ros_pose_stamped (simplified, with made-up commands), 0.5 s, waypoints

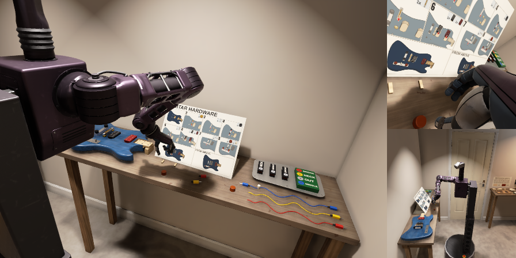R 443 -84 119, 0 1 -100, 77 -64 0, 33, tips 13 16 104, 20 62 105, 5 62 105, -9 33 56, -18 33 50. Base. Camera -250 -569 657, 80 40 -44, 47 -88 7
pose: {position: {x: 0.4432, y: -0.0835, z: 0.1194}, orientation: {x: -0.906, y: -0.423, z: -0.002, w: 0.003}}
gripper: {position: 0.0329}
thumb: {thumb_x: 0.0126, thumb_y: 0.0164, thumb_z: 0.1044}
index: {index_x: 0.0198, index_y: 0.0618, index_z: 0.1054}
middle: {middle_x: 0.0054, middle_y: 0.0620, middle_z: 0.1051}
ring: {ring_x: -0.0089, ring_y: 0.0334, ring_z: 0.0556}
little: {little_x: -0.0180, little_y: 0.0332, little_z: 0.0502}
base: {forward: 0.0000, left: 0.0000, turn_left: 0.000}

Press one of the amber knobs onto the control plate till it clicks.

pose: {position: {x: 0.4393, y: -0.0859, z: 0.0464}, orientation: {x: -0.910, y: -0.415, z: 0.000, w: -0.003}}
gripper: {position: 0.0331}
thumb: {thumb_x: 0.0126, thumb_y: 0.0166, thumb_z: 0.1045}
index: {index_x: 0.0198, index_y: 0.0619, index_z: 0.1054}
middle: {middle_x: 0.0054, middle_y: 0.0621, middle_z: 0.1051}
ring: {ring_x: -0.0090, ring_y: 0.0334, ring_z: 0.0555}
little: {little_x: -0.0176, little_y: 0.0332, little_z: 0.0504}
base: {forward: 0.0000, left: 0.0000, turn_left: -0.002}
